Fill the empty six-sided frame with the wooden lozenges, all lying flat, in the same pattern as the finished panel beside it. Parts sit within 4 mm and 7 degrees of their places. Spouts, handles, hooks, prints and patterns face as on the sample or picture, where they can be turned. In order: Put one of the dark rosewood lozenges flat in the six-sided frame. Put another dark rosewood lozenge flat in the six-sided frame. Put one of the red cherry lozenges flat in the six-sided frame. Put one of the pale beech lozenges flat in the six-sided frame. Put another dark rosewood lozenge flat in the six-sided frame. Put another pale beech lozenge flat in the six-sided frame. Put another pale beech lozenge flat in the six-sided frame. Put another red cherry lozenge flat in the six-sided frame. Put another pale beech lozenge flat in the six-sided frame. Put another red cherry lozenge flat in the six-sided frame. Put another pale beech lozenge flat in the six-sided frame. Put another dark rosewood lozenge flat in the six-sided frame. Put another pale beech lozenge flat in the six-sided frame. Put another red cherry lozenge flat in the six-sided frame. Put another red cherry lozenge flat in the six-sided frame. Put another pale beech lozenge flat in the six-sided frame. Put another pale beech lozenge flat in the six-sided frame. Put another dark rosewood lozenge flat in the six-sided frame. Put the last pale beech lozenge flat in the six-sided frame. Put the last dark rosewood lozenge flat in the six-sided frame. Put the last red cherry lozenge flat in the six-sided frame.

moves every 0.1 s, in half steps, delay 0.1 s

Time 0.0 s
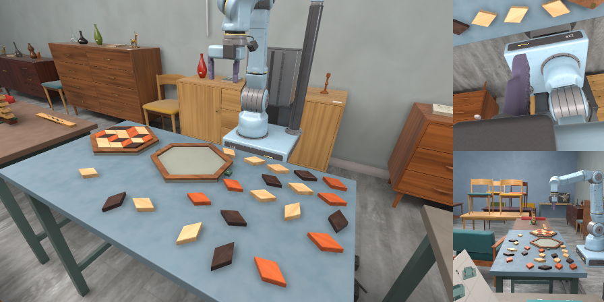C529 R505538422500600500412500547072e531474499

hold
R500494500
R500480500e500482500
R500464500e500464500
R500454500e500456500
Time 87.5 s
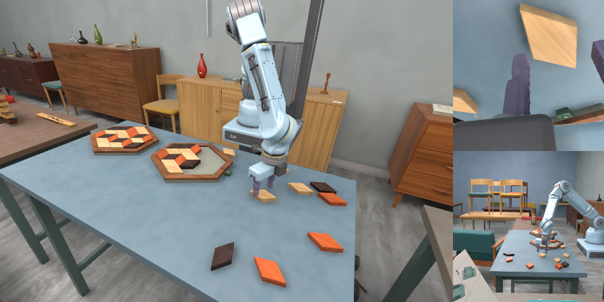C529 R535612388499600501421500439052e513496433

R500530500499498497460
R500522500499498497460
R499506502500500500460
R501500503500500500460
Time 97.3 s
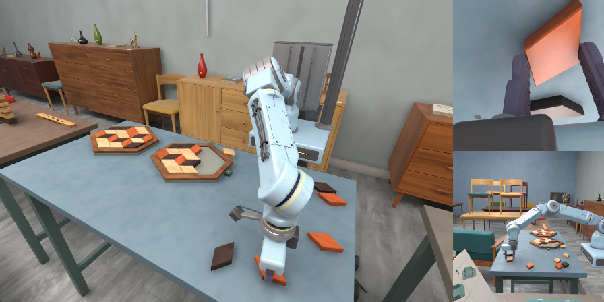C529 R527615328500600500471500404041e526532403

R487454527500512500500
R478462549500518500500e465444540
R464476574500520500500e452438554
R456488590501518498500
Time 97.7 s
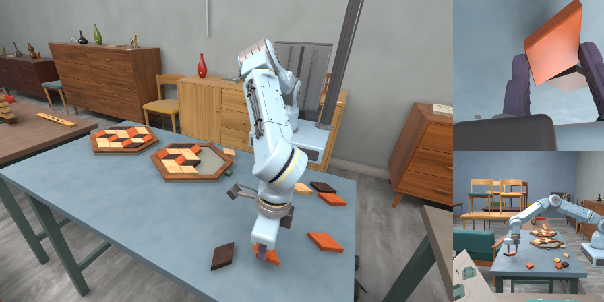C529 R523607336499600500461500408041e522522409

R454494598501518498500
R453498599500518500500
R454500600500518500500
R454500600500518500500
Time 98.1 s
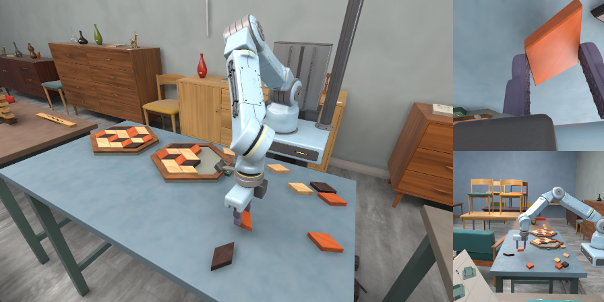C529 R513605358500600500449500414041e512509423

R453500599502520501500
R452500601503520499500
R453500599501518498500
R453500599500518500500
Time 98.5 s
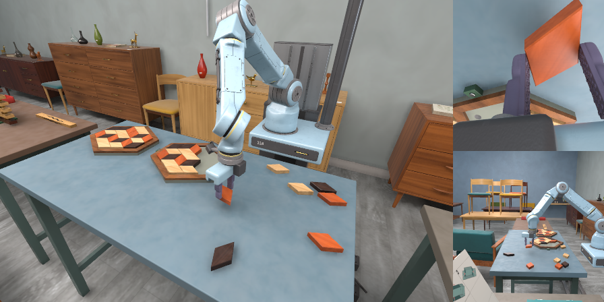C529 R502605380500600500436500423041e507499437

R453500599500518500500
R454500600500518500500e480474566
R453502599500518500500
R456502594500518500500
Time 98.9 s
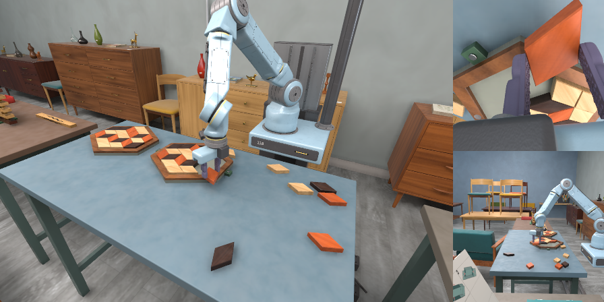C529 R492605402500600500426500433041e502492452

R461504584502520501500
R468506567502520501500
R478510545500516500500
R486508529500510500500
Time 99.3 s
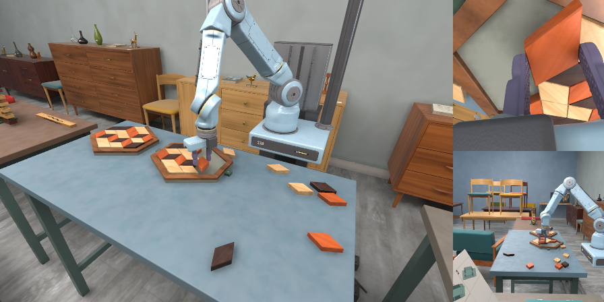C529 R484607419500600500417500444041e500488463

R495504513
R498502504500502500500
hold
hold
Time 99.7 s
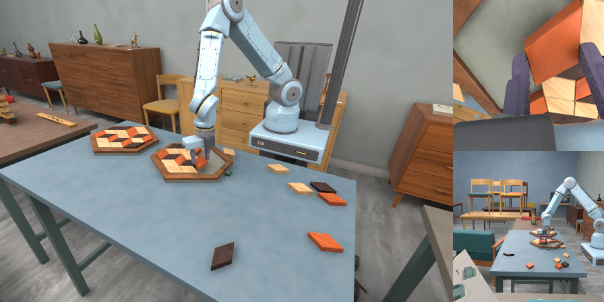C529 R483608422500600500415500447041e499488465

R501510498
R499518497
R496520498
R495516502500500500510
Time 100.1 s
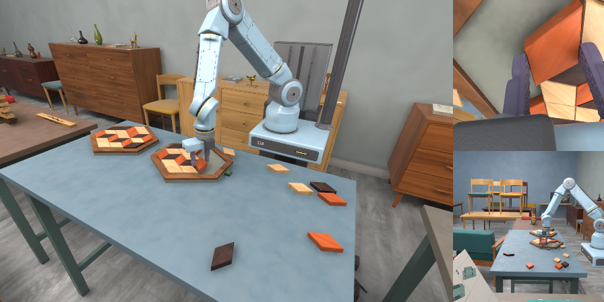C529 R483610421500600500415500447041e498489463

R496510500500500500505
hold
hold
hold
